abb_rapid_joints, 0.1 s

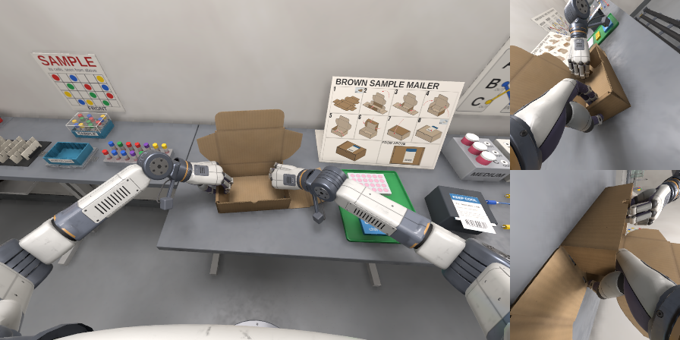R joints 39 36 -63 97 44 -32 -55, 591 -58 23, 73 2 -68, -6 100 -3, 0, tips 15 41 123, 20 53 125, 4 53 124, -12 52 120, -27 51 109. L joints 28 45 -41 102 80 -53 -52, 511 142 45, 21 -15 -97, -20 96 -19, 18, tips 15 -32 124, 23 -65 124, 6 -65 124, -10 -43 56, -22 -42 51. Torso joints 713. Base. Head 3 50. Camera 125 5 620, 64 4 -77, 6 -100 0
T_ROB_R: MoveAbsJ [39.1,35.6,-63.1,96.8,44.1,-32.1,-55.0], vmax, fine, tool0;
T_ROB_R: g_MoveTo 0.0;
T_ROB_R: Set_thumb [15.2,41.0,122.9];
T_ROB_R: Set_index [20.1,53.5,125.2];
T_ROB_R: Set_middle [4.3,52.8,124.4];
T_ROB_R: Set_ring [-11.9,51.9,119.6];
T_ROB_R: Set_little [-26.8,51.2,108.8];
T_ROB_L: MoveAbsJ [28.5,45.3,-41.3,102.5,80.0,-53.4,-51.6], vmax, fine, tool0;
T_ROB_L: g_MoveTo 18.0;
T_ROB_L: Set_thumb [14.8,-31.8,124.1];
T_ROB_L: Set_index [23.4,-64.6,124.5];
T_ROB_L: Set_middle [6.5,-65.0,124.4];
T_ROB_L: Set_ring [-10.3,-42.9,56.2];
T_ROB_L: Set_little [-22.5,-41.8,51.4];
Set_torso [712.8];
Set_base [0.0,0.0,0.0];
Set_head [3.5,50.3];

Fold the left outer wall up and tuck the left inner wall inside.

T_ROB_R: MoveAbsJ [39.3,35.4,-63.4,96.4,44.7,-32.2,-55.3], vmax, fine, tool0;
T_ROB_R: Set_thumb [21.3,64.6,112.0];
T_ROB_R: Set_index [19.4,34.8,115.8];
T_ROB_R: Set_middle [4.2,49.7,122.2];
T_ROB_R: Set_ring [-11.8,51.0,119.2];
T_ROB_R: Set_little [-27.1,51.2,108.4];
T_ROB_L: MoveAbsJ [28.9,44.8,-41.8,102.6,78.9,-53.7,-50.6], vmax, fine, tool0;
T_ROB_L: g_MoveTo 17.8;
T_ROB_L: Set_thumb [14.8,-32.3,123.3];
T_ROB_L: Set_index [23.4,-66.4,124.3];
T_ROB_L: Set_middle [6.5,-66.6,124.3];
T_ROB_L: Set_ring [-10.4,-43.0,56.0];
T_ROB_L: Set_little [-22.1,-41.8,51.8];
Set_base [0.0,-0.1,0.0];
